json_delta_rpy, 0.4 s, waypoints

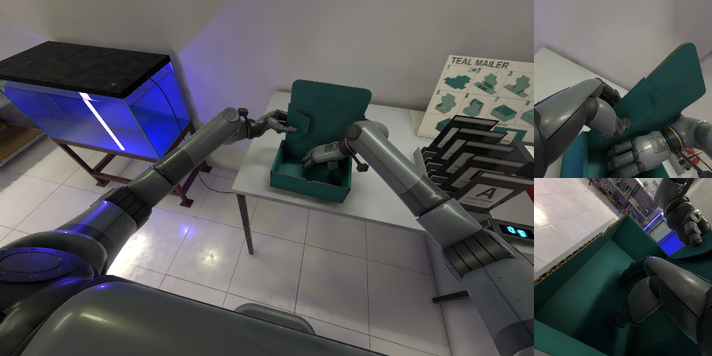R 614 -54 799, 5 0 -100, 6 100 1, 65, tips 17 6 124, 27 88 125, 6 88 124, -16 88 121. L 672 51 933, -8 -98 -18, -100 8 -1, 8, tips 16 -38 121, 25 -62 124, 6 -63 123, -14 -63 121. Base. Camera 119 17 1369, 60 14 -79, 23 -97 0

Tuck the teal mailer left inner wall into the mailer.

{"right": {"position": {"x": -0.5, "y": -0.3, "z": -13.5}, "rotation": {"roll": -0.8, "pitch": 0.2, "yaw": 0.0}, "grip": 0.74, "thumb": {"thumb_x": -0.7, "thumb_y": -1.6, "thumb_z": 0.0}, "index": {"index_x": 0.9, "index_y": 7.6, "index_z": -0.4}, "middle": {"middle_x": 0.0, "middle_y": -0.7, "middle_z": 0.0}, "ring": {"ring_x": -0.5, "ring_y": 0.2, "ring_z": 0.0}}, "left": {"position": {"x": -1.1, "y": 6.8, "z": -2.0}, "rotation": {"roll": 1.0, "pitch": 0.2, "yaw": -3.7}, "grip": 0.39, "thumb": {"thumb_x": 1.0, "thumb_y": 20.5, "thumb_z": 2.2}, "index": {"index_x": 0.9, "index_y": -10.7, "index_z": 0.7}, "middle": {"middle_x": 0.0, "middle_y": -9.0, "middle_z": 0.6}, "ring": {"ring_x": -0.9, "ring_y": -9.4, "ring_z": 0.0}}}
